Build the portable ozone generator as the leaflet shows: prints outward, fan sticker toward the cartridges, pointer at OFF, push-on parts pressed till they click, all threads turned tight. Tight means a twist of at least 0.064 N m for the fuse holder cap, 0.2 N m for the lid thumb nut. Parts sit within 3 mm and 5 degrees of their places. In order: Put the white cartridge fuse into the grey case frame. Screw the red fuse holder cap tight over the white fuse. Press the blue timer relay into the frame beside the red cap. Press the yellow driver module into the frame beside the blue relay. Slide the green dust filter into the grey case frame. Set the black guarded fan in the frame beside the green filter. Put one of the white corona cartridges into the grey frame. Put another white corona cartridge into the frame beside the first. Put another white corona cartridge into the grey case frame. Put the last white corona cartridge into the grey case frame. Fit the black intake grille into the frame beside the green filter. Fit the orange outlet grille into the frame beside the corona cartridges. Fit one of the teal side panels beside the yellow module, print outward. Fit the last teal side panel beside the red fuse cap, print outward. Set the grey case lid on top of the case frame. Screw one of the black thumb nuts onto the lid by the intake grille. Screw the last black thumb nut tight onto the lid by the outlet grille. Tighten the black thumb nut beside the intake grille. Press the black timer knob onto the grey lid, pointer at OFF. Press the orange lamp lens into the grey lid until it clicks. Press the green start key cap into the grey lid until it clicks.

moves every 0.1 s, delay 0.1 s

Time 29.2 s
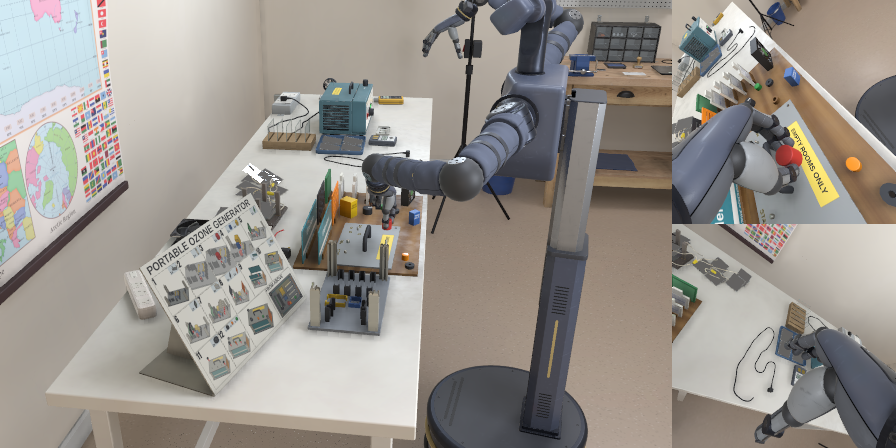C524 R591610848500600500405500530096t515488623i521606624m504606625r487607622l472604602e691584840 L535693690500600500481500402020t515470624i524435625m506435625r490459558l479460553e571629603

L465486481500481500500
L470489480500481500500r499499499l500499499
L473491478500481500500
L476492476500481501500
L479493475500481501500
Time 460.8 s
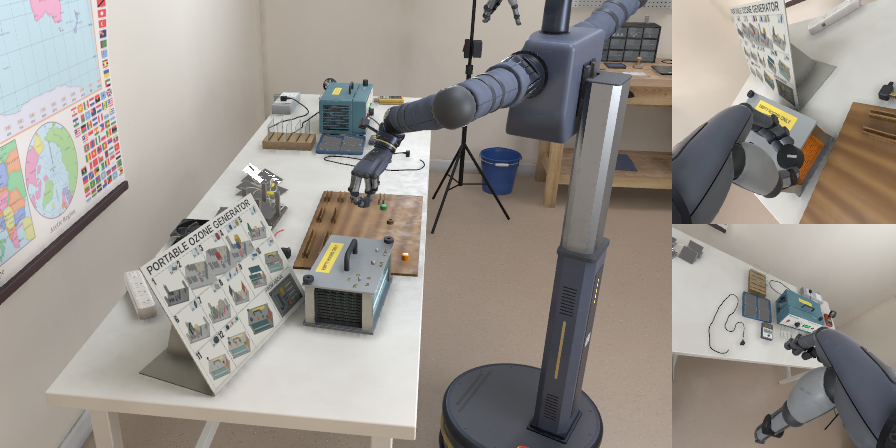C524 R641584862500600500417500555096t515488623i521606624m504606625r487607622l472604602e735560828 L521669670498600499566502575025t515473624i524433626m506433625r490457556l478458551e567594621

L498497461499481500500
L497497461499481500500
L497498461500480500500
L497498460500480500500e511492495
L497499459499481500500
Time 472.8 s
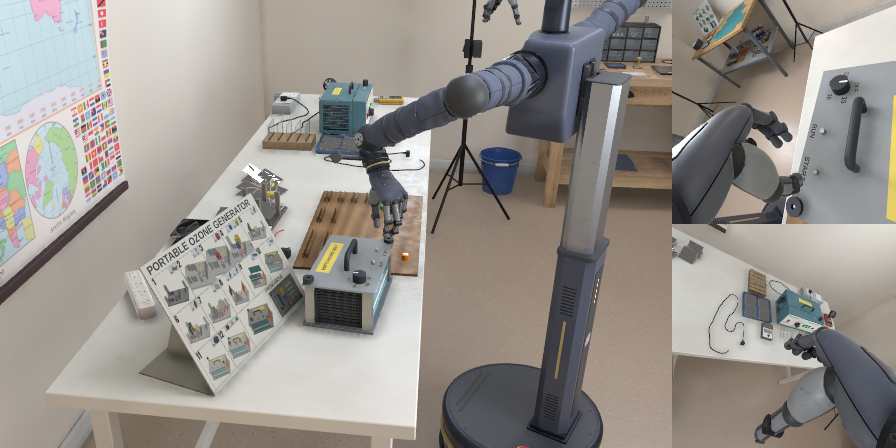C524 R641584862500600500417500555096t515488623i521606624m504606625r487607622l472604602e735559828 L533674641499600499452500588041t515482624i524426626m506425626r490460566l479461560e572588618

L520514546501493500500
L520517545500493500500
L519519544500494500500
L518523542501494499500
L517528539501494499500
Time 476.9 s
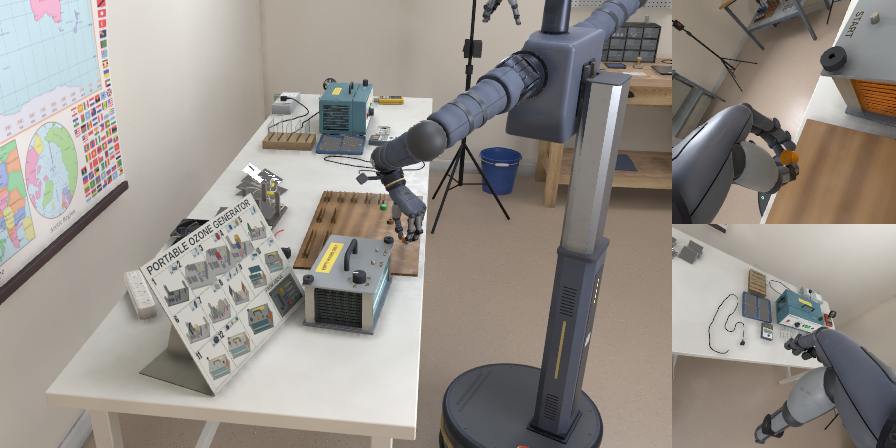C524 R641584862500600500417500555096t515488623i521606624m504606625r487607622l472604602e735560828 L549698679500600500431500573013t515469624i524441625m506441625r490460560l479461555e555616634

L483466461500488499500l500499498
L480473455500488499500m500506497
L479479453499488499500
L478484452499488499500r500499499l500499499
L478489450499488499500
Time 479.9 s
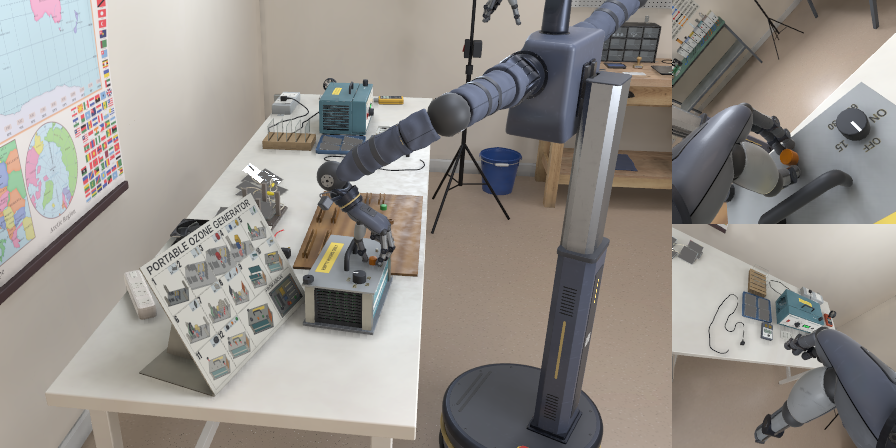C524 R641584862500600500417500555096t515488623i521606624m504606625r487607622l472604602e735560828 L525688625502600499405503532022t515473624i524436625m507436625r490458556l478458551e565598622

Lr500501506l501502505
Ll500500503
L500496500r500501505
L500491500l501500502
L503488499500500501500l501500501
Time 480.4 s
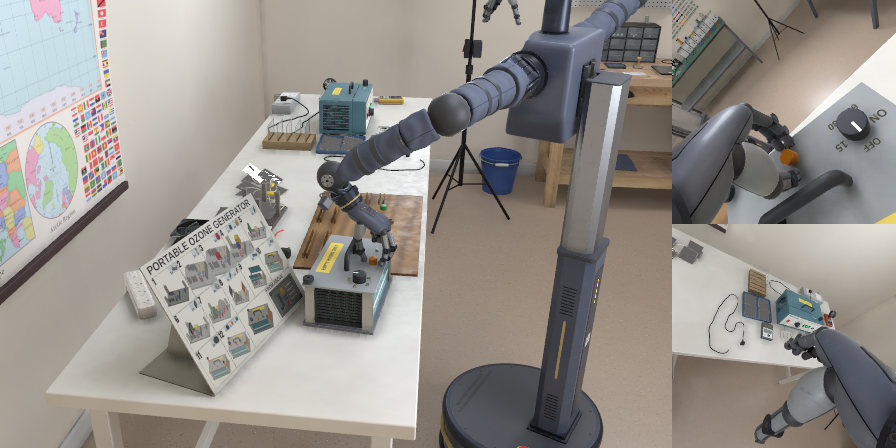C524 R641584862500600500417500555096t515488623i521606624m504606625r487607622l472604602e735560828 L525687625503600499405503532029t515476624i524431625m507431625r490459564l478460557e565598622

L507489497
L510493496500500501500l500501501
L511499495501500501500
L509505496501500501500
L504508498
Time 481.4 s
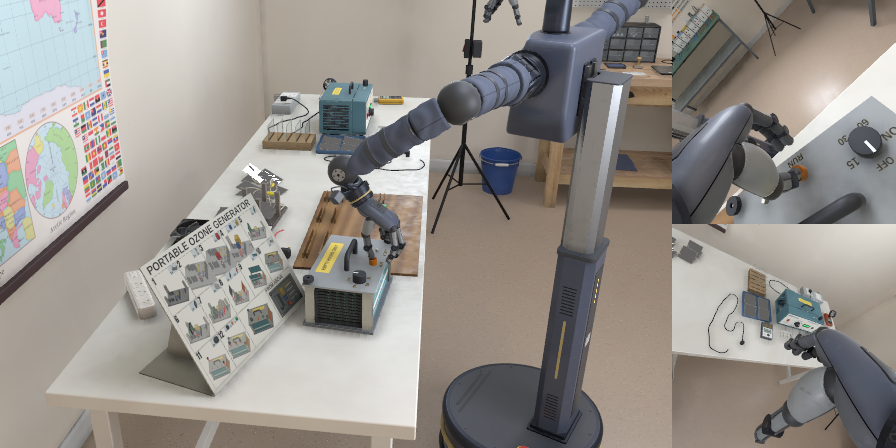C524 R642585863500600500417500555096t515488623i521606624m504606625r487607622l472604602e735560828 L530684623498600500405498532030t516476624i524431625m507431625r490460566l478461559e569592620

L500502499t499499501
L496497501
L490495503t499499501
L488497505
L492503505
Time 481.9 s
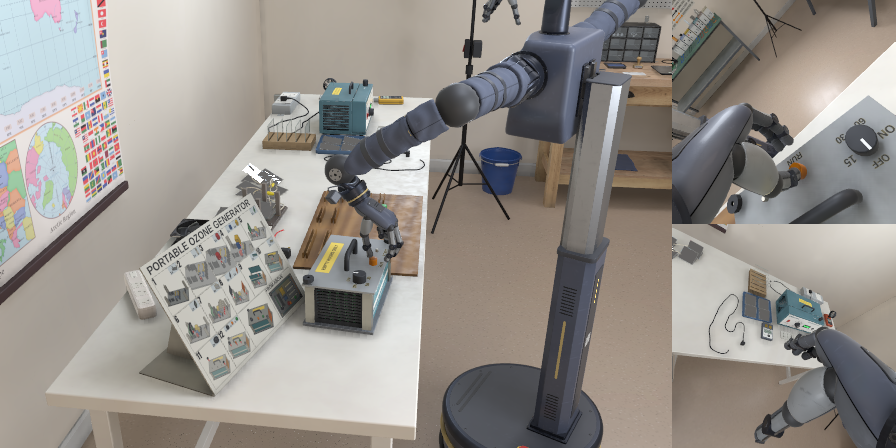C524 R641584861500600500417500555096t515488623i521606624m504606625r487607622l472604602e735560828 L528684623500600500405500532029t515475625i524431625m507431625r490460566l478461559e568592620

L496509503t500500499
L498512501
L499510499
hold
hold
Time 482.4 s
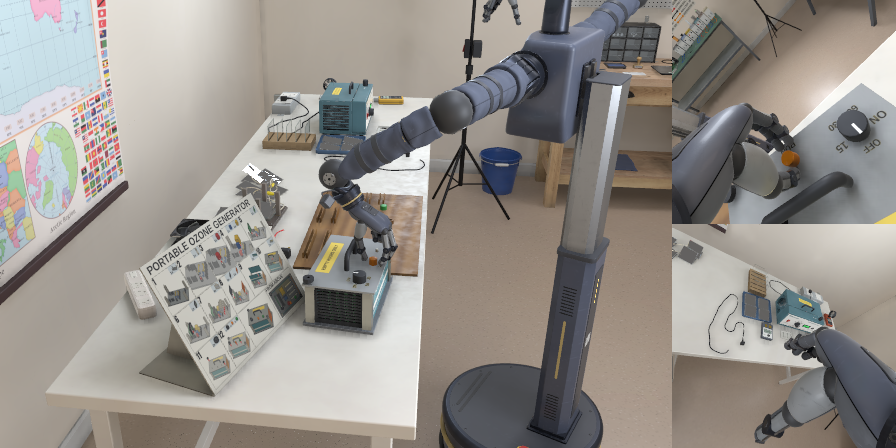C524 R641584862500600500417500555096t515488623i521606624m504606625r487607622l472604602e735560828 L526687624500600500405500532029t515475624i524431625m507431625r490460566l478461559e566597622

hold
hold
L500500500
Lt500497500i500504500m500504500
Lt500496500i500505500m500505500
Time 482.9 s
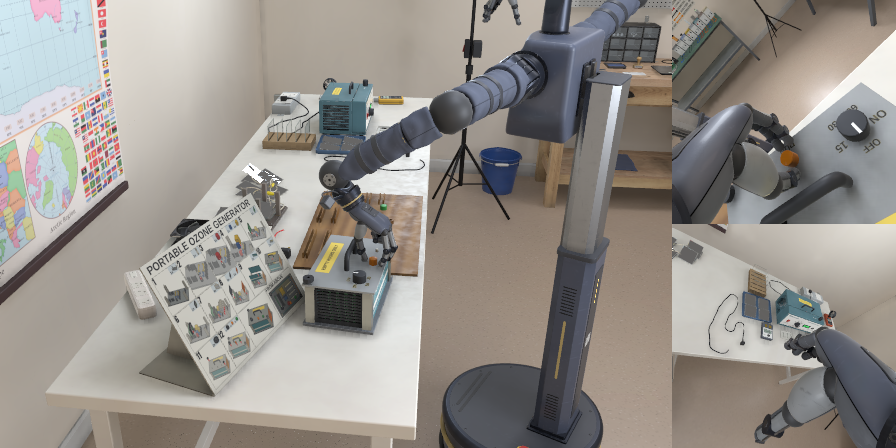C524 R641584862500600500417500555096t515488623i521606624m504606625r487607622l472604602e735560828 L526687624500600500405500532029t515475624i524431625m507431625r490460566l478461559e566597622

Li500505500m500505500
Lt500497500i500505500m500505500
Lt500497500i500505500m500505500
Lt500497500i500505500m500505500
Lt500499500i500506500m500506500
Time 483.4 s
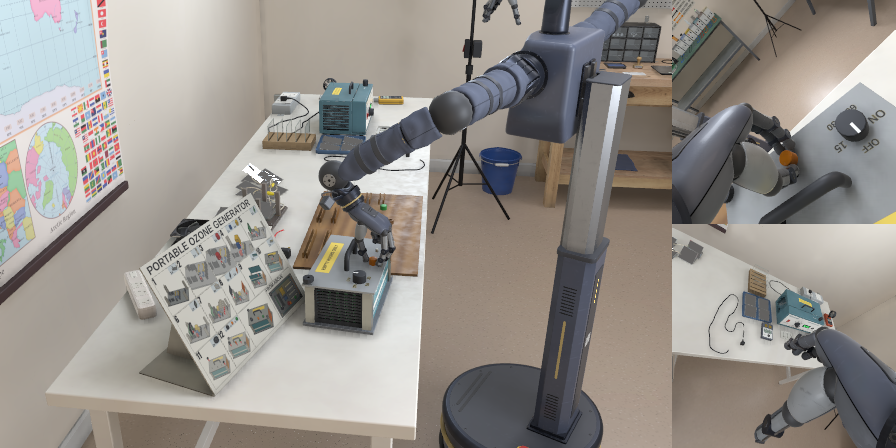C524 R641584862500600500417500555096t515488623i521606624m504606625r487607622l472604602e735560828 L525688624500600500405500532017t515470624i524438626m507438626r490460566l478461559e566597622

Lt500501500i500506500m500500499
Lt500499500i500501500m499502499
Lt501493499i499501499m499504498
Lt501488497i499503498m499506498r500500497l501499498
Lt501491497m500505498
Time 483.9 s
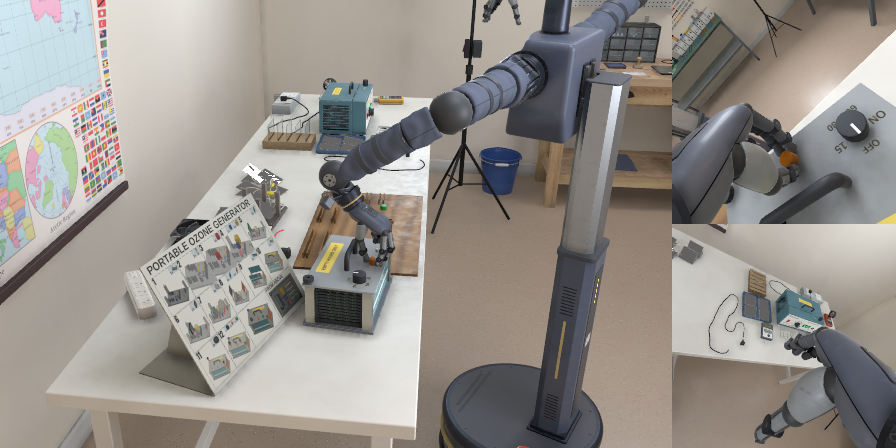C524 R641584862500600500417500555096t515488623i521606624m504606625r487607622l472604602e735560828 L526688624500600500405500532014t515470624i524442626m506440626r490460566l478461559e566597622

Lt501491498m500506498l501499497
L500499500t500492498i499504499r500500497l501500498
L500498500l501500498
L500497500r500500497l500500498
L500497501
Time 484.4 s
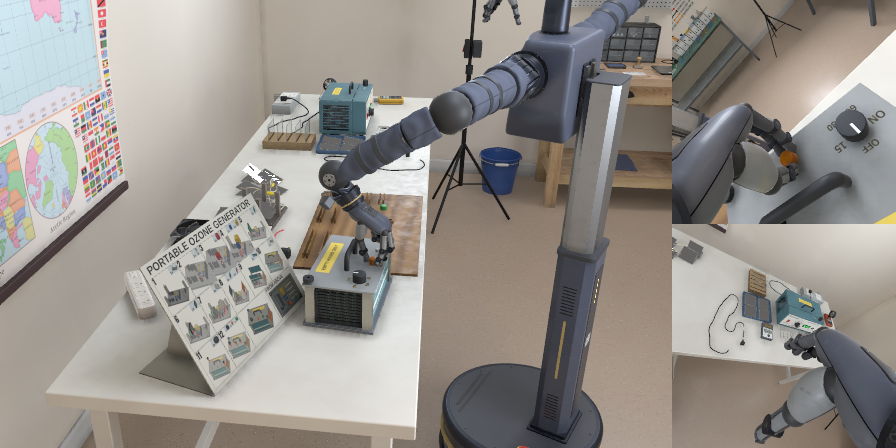C524 R641584862500600500417500555096t515488623i521606624m504606625r487607622l472604602e735560828 L525687624500600500405500532013t515469624i524443626m506440626r490460561l479460555e566597622

Lt501491497i499504498m500507497r500499497l500500498
Lt501490497i499505498l500499498
Lt501489497m500508496r500499497l500499498
Lr500499498l500499498
Lt500492498i499504499m499506498
Lt500497499i500501499m500502499r500500501l500500501
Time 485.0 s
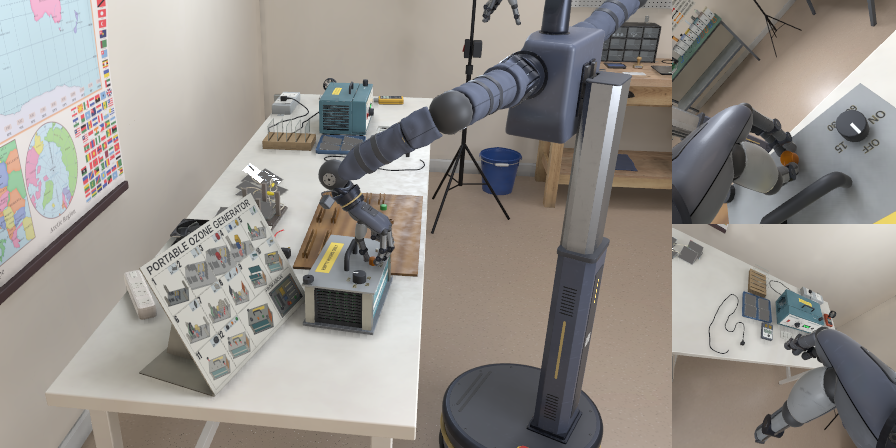C524 R641584861500600500417500555096t515488623i521606624m504606625r487607622l472604602e735560828 L525687624500600500405500532012t515468624i524443625m507440626r490459557l478459552e566597622

Lt500501500i500499500m500499500
Lt500502500i500498500m500498500
Lt500504500i500497500m500497500
Lt500505500i500496500m500496500
Lt500506500i500491500m500493499r500501503l500500502
Lt500503500r500502503
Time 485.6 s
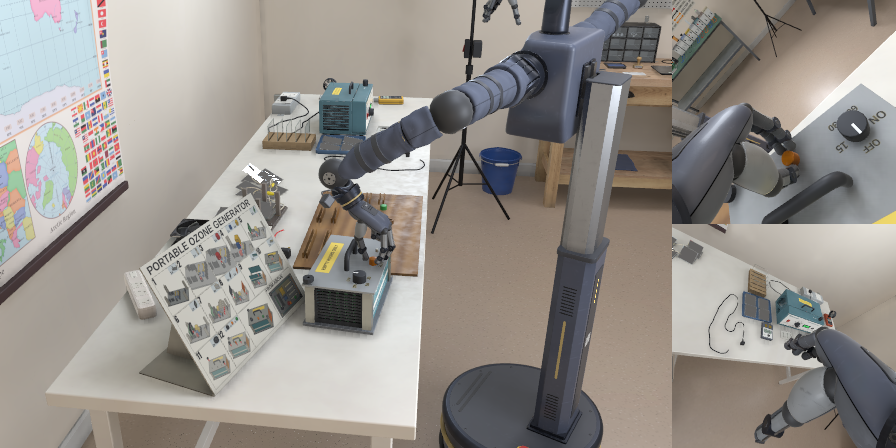C524 R641584862500600500417500555096t515488623i521606624m504606625r487607622l472604602e735560828 L525687624500600500405500532019t515472624i524439625m507436626r490459558l478459553e566597622

Lr500501506l501502503
Lm500499500l501502503
L500499500l501501504
L500493500r500500502
L500485500l500500502
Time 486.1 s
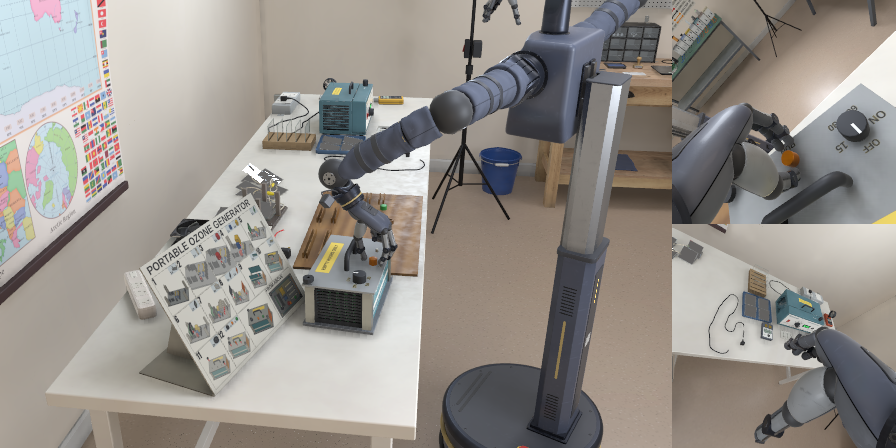C524 R641584862500600500417500555096t515488623i521606624m504606625r487607622l472604602e735560828 L525687624500600500405500532029t515475624i524432625m507431626r490460564l479461557e566597622

L501474500r500500501
L501465499
L500458500
L500455500e513486493
L500458500e512489494
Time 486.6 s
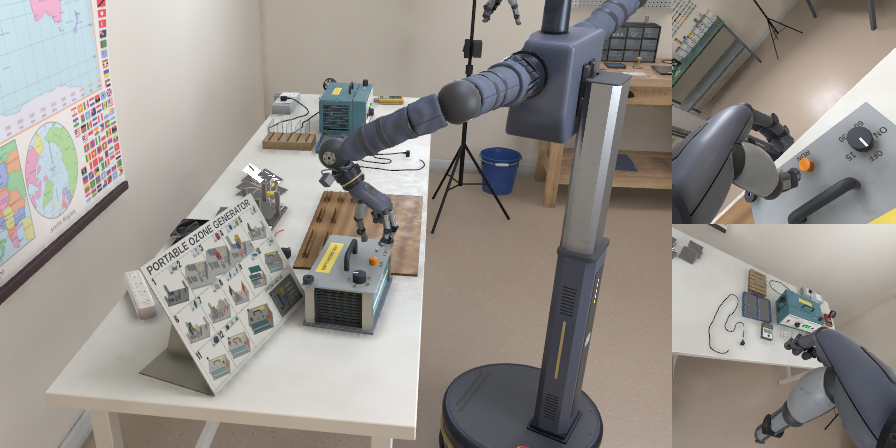C524 R641584862500600500417500555096t515488623i521606624m504606625r487607622l472604602e735560828 L525672624500600500405500532029t515475624i524431625m507431626r490460566l478461559e570590619

L500464500500500500500e510493495
L500473500
L500482500
L500492500
hold
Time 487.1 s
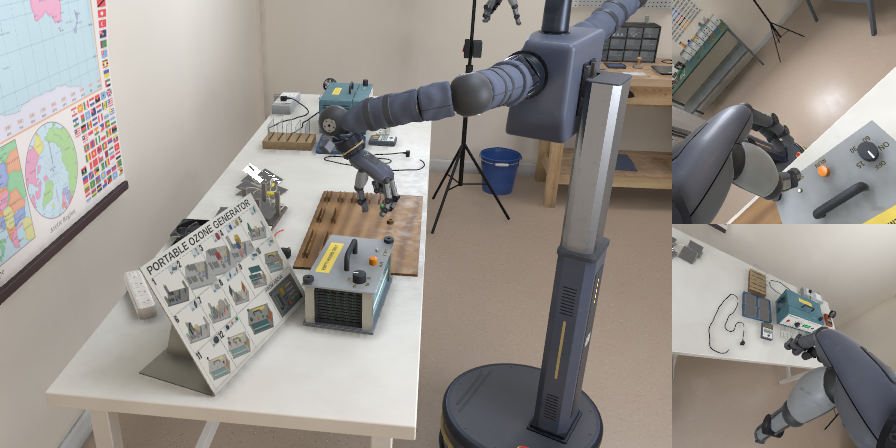C524 R641584862500600500417500555096t515488623i521606624m504606625r487607622l472604602e735560828 L526654624500600500405500532029t515475624i524431625m507431626r490460566l478461559e575586617

L500500500
hold
hold
L500500500500496500500
L501501499500488502500
L501502499500477503500e503502498
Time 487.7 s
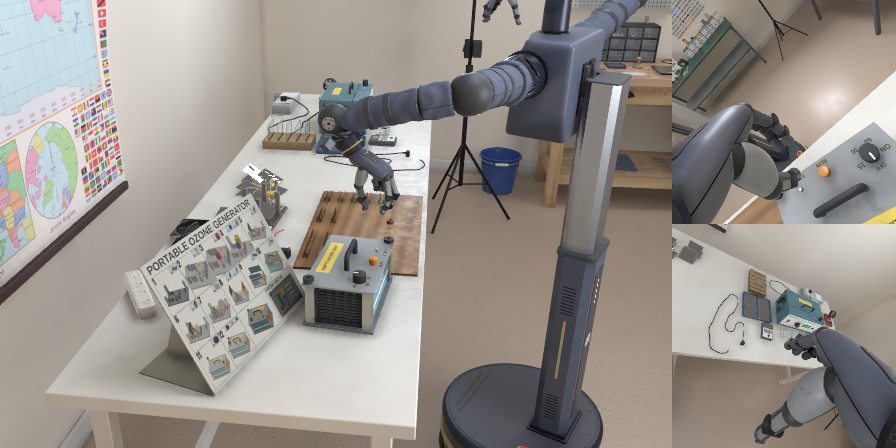C524 R641584862500600500417500555096t515488623i521606624m504606625r487607622l472604602e735560828 L526654624500600500404500528029t515475624i524431625m507431626r490460566l478461559e575586617

L501501499500467502500
L501500499501461501500e504505497
L500500499501459500500
L499499500501463499500e504505497
L499498500501471498500
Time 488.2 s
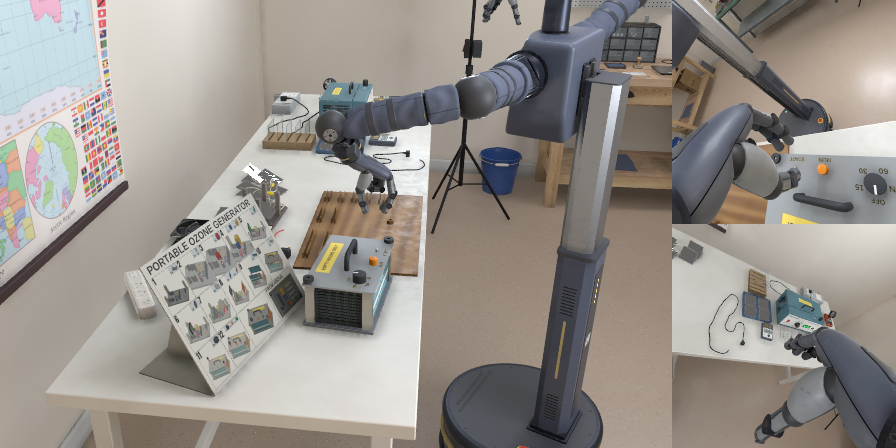C524 R641584862500600500417500555096t515488623i521606624m504606625r487607622l472604602e735560828 L526654624498600499407498464029t515475624i524431625m507431626r490460566l478461559e577587616

L499498501501482498500
L500499501501492499500
hold
L500500500500500500500
hold
L500500501t500501500i499499500m500499500e501504499
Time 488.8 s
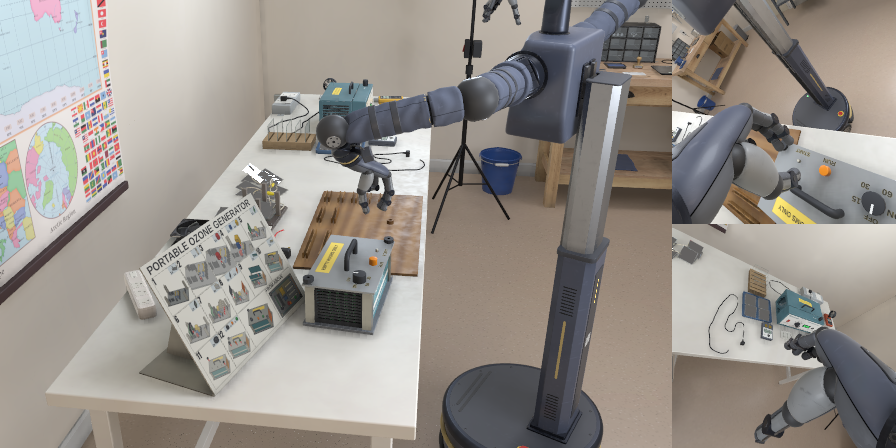C524 R641584862500600500417500555096t515488623i521606624m504606625r487607622l472604602e735560828 L525653624500600500418500443029t515475624i524431625m507431626r490460566l478461559e578588615

L501498508500502500500
L502497517500504500500
L503498531500506500500
L504499544500509500500
L505502551500511500500
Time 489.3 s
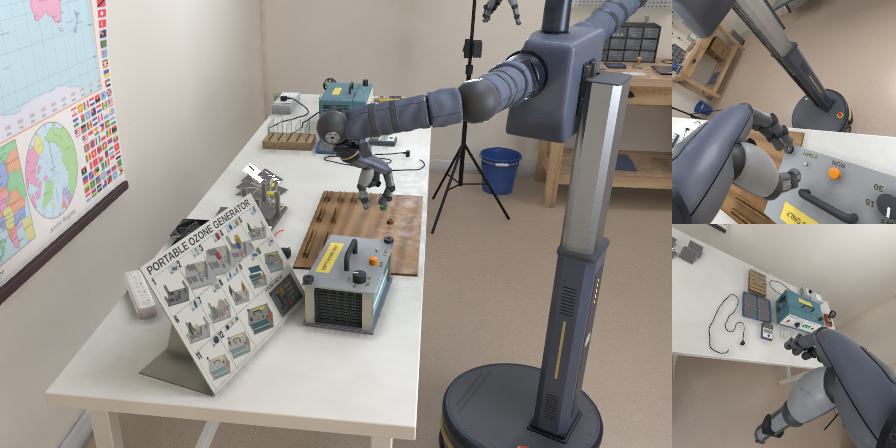C524 R641584861500600500417500555096t515488623i521606624m504606625r487607622l472604602e735560828 L526653631500600500415500448031t515476624i523431625m507430626r490460566l478461559e578589615

L506504553500512500500
L506505554500513500500
L505506554501514500500
L505507554501515500500
L506507554501515500500
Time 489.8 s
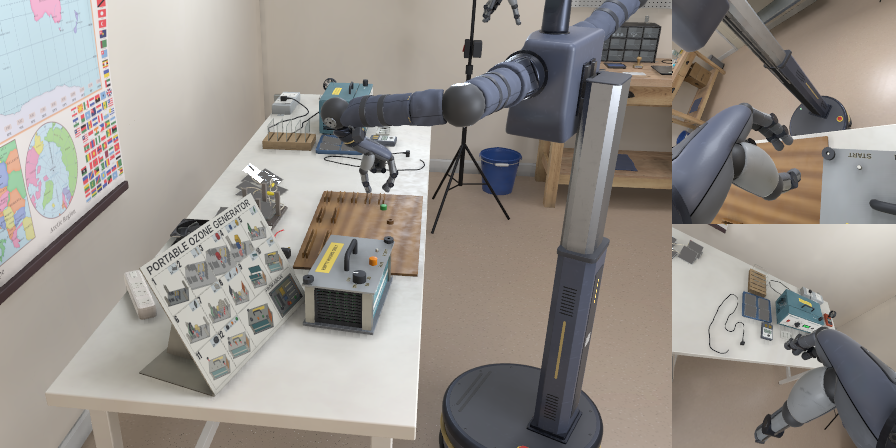C524 R641584862500600500417500555096t515488623i521606624m504606625r487607622l472604602e735560828 L529655660500600500405500469031t515476624i523431625m507430626r490460566l478461559e570592619

L506508554500515500500
L505509554500516500500
L506510554501516500500
L506510553501516500500e470518535
L505511553500516500500e470518541
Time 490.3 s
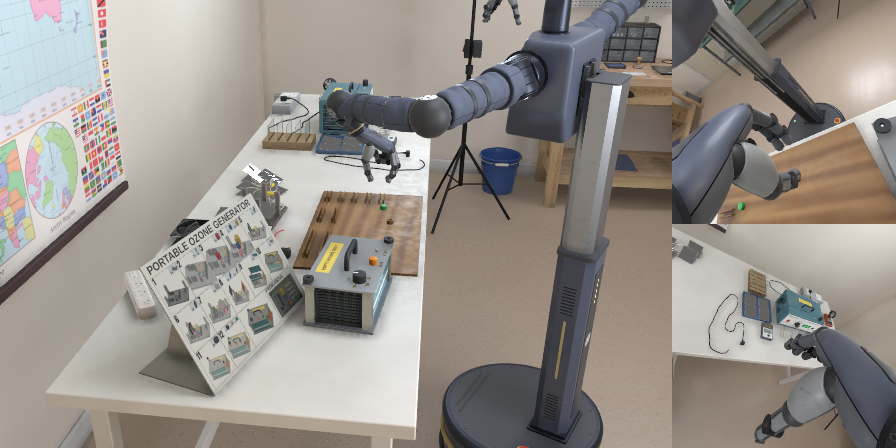C524 R641584862500600500417500555096t515488623i521606624m504606625r487607622l472604602e735560828 L532660689500600500400500498031t515476624i523431625m507430626r490460566l478461559e554603632

L505512553500516500500e472517544
L506513553500516500500
L506513553500516500500
L506515553501516500500e480509554
L506517552501516500500e482498555
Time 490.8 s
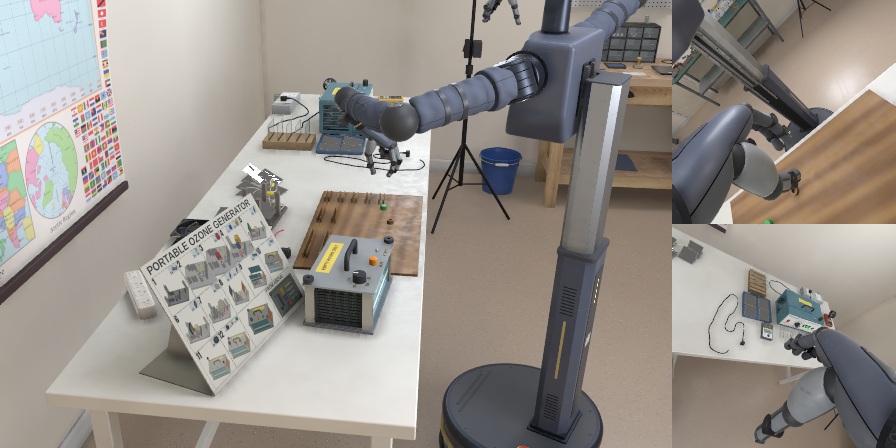C524 R641584862500600500417500555096t515488623i521606624m504606625r487607622l472604602e735560828 L535666718500600499404500528031t515476624i523431625m507430626r490460566l478461559e539612657

L505518551501516500500e486497558
L505519550500515500500e491498559
L505522549500514501500e497504558
L505524548501514501500e503511556
L506528545501514500500e508514555
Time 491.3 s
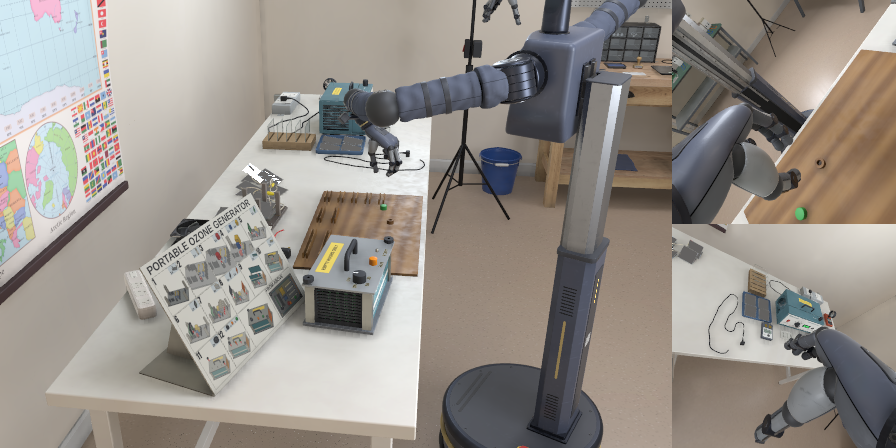C524 R641584862500600500417500555096t515488623i521606624m504606625r487607622l472604602e735560828 L537677745500600499416501554031t515476624i523431625m507430626r490460566l478461559e533613688

L505532542500513500500
L504537535500512501500
L503538526501511501500
L502532515501507500500
L500524506501504500500
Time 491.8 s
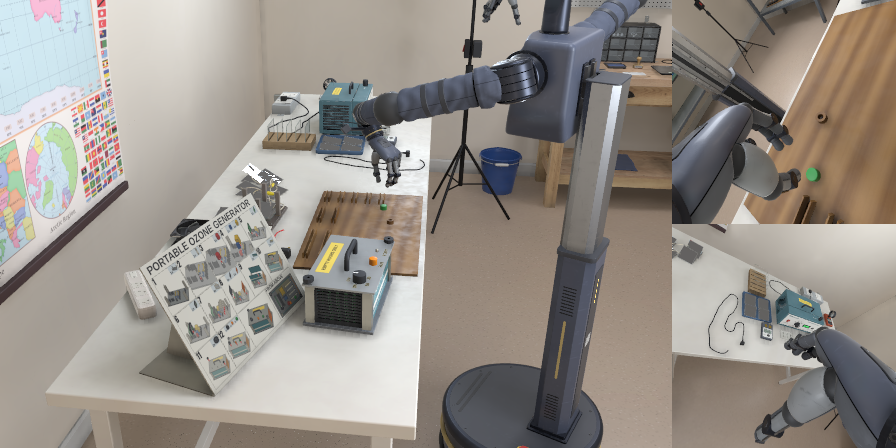C524 R641584862500600500417500555096t515488623i521606624m504606625r487607622l472604602e735560828 L539694766500600499431501572031t515476624i523431625m507430626r490460566l478461559e540621716

L500513501
L500504499500501501500
hold
hold
L500509500
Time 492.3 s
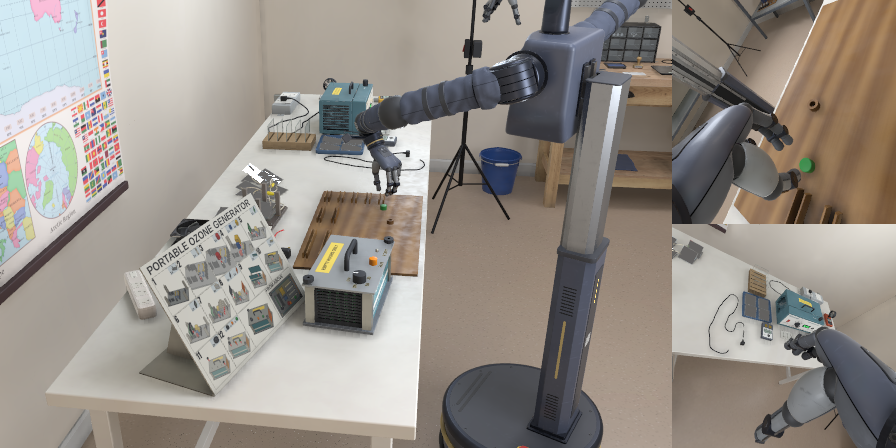C524 R641584862500600500417500555096t515488623i521606624m504606625r487607622l472604602e735560828 L539701768500600500434500575031t515476624i523431625m507430626r490460566l478461559e543624720

L500518500
L500525499
L499526499
L500522500
L501515500
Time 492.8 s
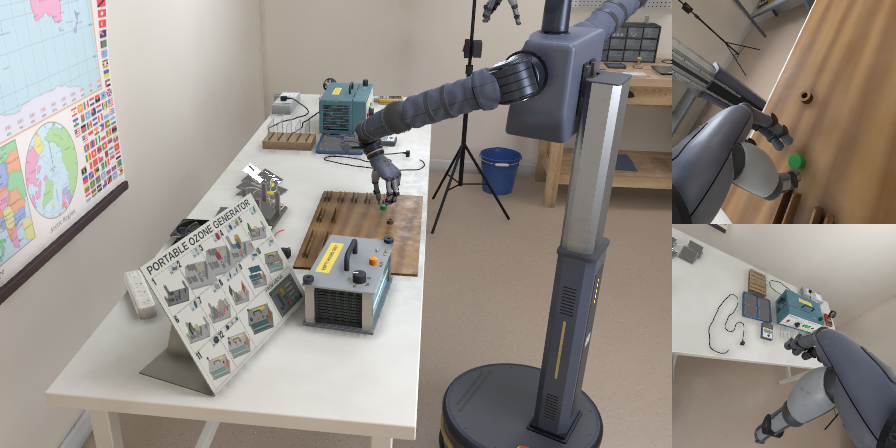C524 R641584862500600500417500555096t515488623i521606624m504606625r487607622l472604602e735560828 L539711768500600499434500575031t515476624i523431625m507430626r490460566l478461559e546629723

L501507500
hold
L499500499
hold
hold
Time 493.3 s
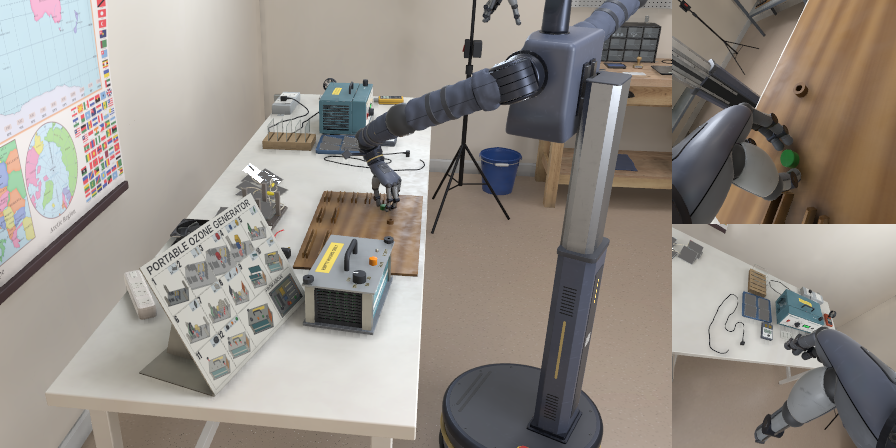C524 R641584862500600500417500555096t515488623i521606624m504606625r487607622l472604602e735560828 L540715768500600500434500575031t515476624i523431625m507430626r490460566l478461559e548631724

hold
Lt500496500i500505500m500506500
hold
L500500500t500496500i500505500m500506500
Lt500496500i500505500m500506500
Li500505500m500506500
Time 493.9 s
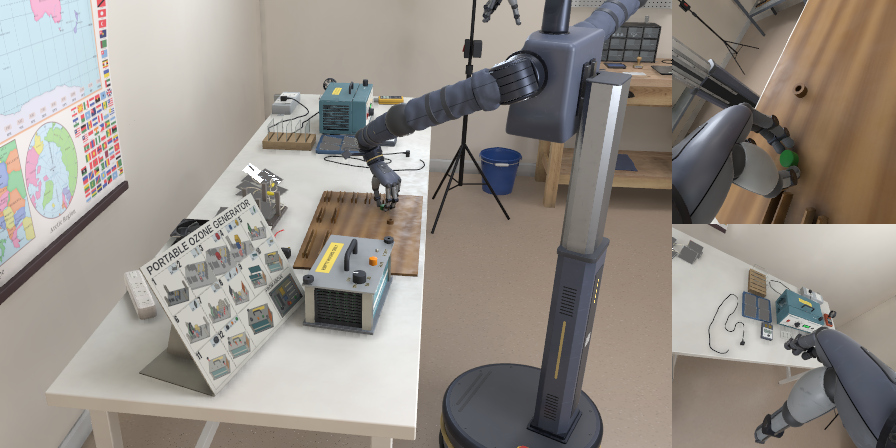C524 R641584862500600500417500555096t515488623i521606624m504606625r487607622l472604602e735560828 L539715768500600500434500575022t515473624i523435625m507436626r490460566l478461559e548631724

Lt500496500i500505500m500506500
Lt500501500i500505500m500500499
Li500505500
Lt500497500i500501500m500503499
Lt501491498i500502499m499506499r500499499
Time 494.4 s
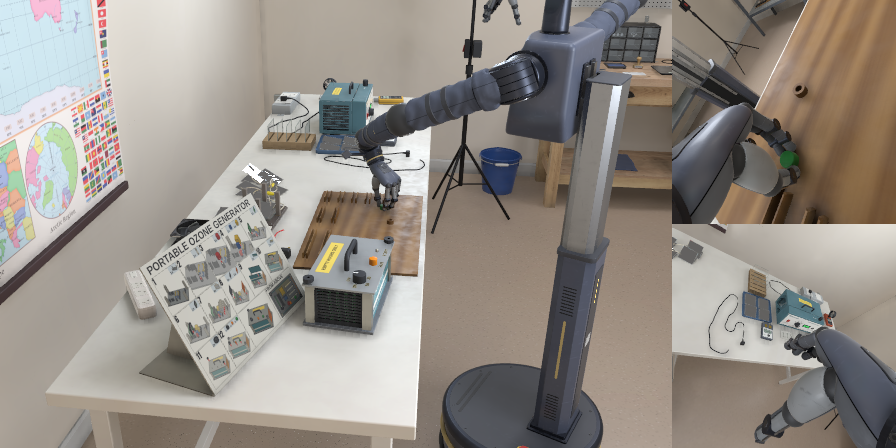C524 R641584862500600500417500555096t515488623i521606624m504606625r487607622l472604602e735560828 L539715768500600500434500575018t515473625i524441626m507439625r490460566l478461559e548631724

Lt501490498r500500497l501500497
Lt501490497i499503498
L500496500m500506498r500500497
L500488499500499500500i499504499r500500497l501499497
L499477493500498500500t500491498m500506497r500500497
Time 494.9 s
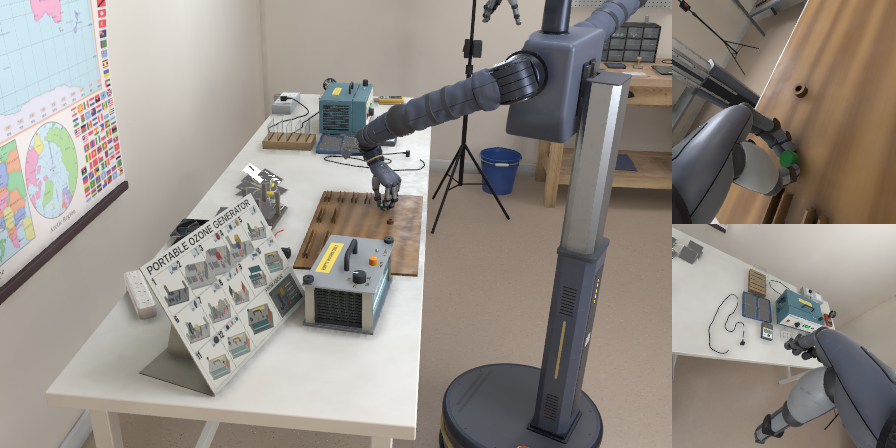C524 R641584862500600500417500555096t515488623i521606624m504606625r487607622l472604602e735560828 L539714768500600500434500575015t516470624i523441625m506440626r490460563l479461557e548631724

L499468484500497500500m500506497r500500497
L497464474500496499500t500490498m500507497r500500497l500500498
L496466463500495499500t500488497i499504498l500500498
L496471456500495499500t500487497r500499498
L495475452500495499500l500499499
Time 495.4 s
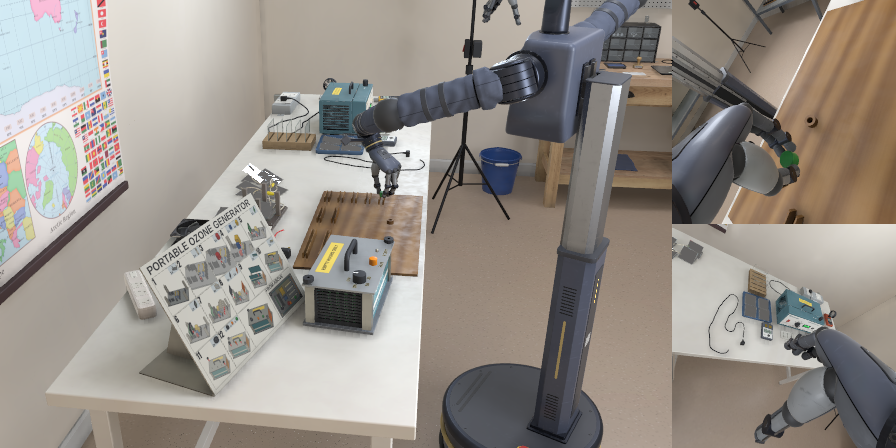C524 R641584862500600500417500555096t515488623i521606624m504606625r487607622l472604602e735560828 L538698757500600500429500571015t516471624i523442625m507441626r491460559l479460553e538623707

L495479451499494499500r499499499l500499499
L495482450499493499500
L496485449499493499500m499508497r499499499l500499499
L495487448499494499500
L495488448499494499500
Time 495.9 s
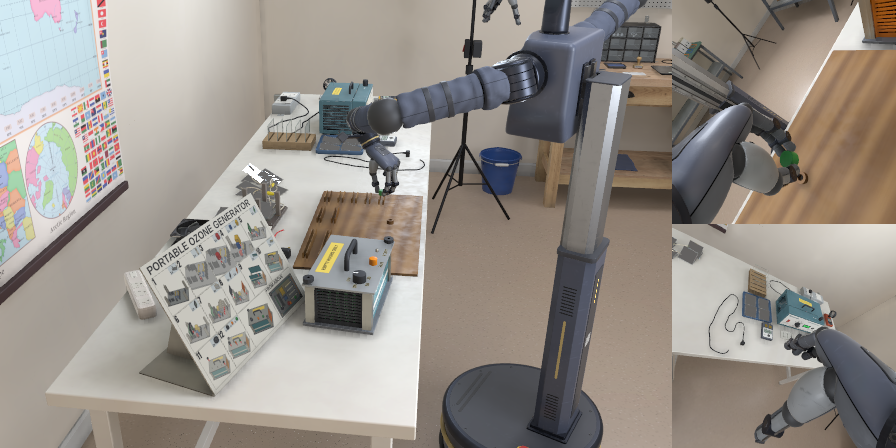C524 R641584862500600500417500555096t515488623i521606624m504606625r487607622l472604602e735560828 L536687731501600500422501563014t516470625i523442625m506440626r490459557l479459552e534615678

L495489448499493499500t499488497r500498499
L495490448499493500500
L495492447499494500500
L495493447499494499500
L495493447500493499500
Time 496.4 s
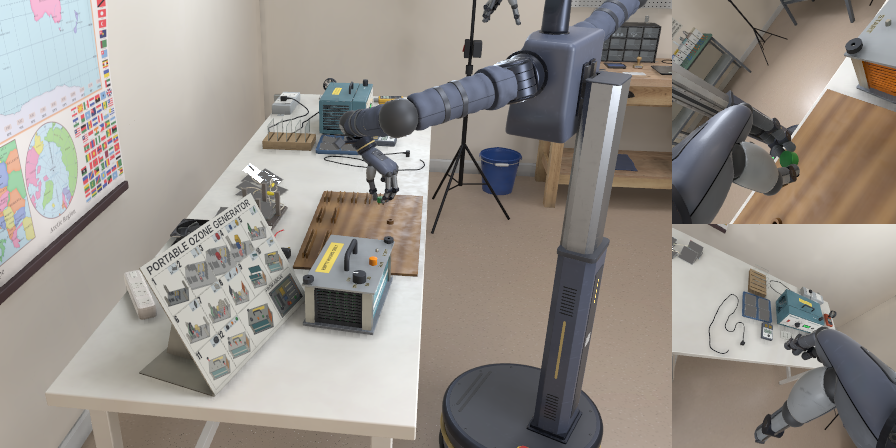C524 R641584862500600500417500555096t515488623i521606624m504606625r487607622l472604602e735560828 L534681702501600499415501553014t515470625i523442625m506440626r490457556l478458551e541609652

L495494447500493499500
L495496447499494500500
L495497447499494500500
L495498447499494499500
L495499447499494499500
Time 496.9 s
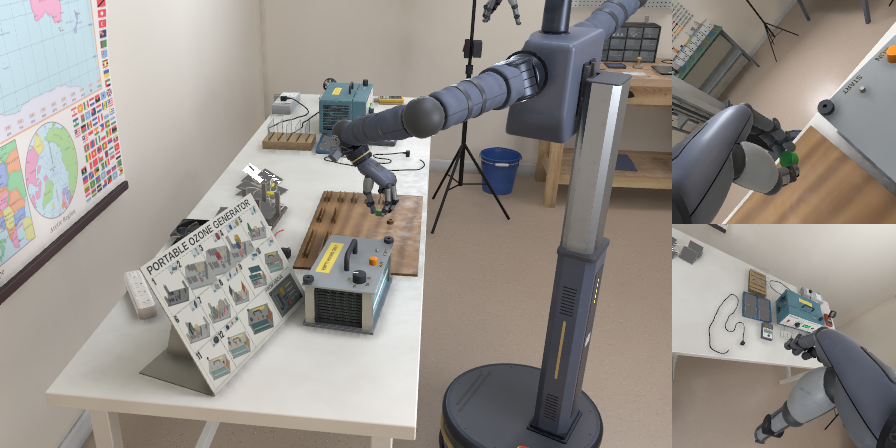C524 R641584862500600500417500555096t515488623i521606624m504606625r487607622l472604602e735560828 L531679674502600499409502542014t515470625i523442625m506440626r490457556l478458551e554602632

L495501447499495500500i500504499m500508495
L495504449500495500500
L496508452500496500500
L497512464499497500500
L498515481499498500500
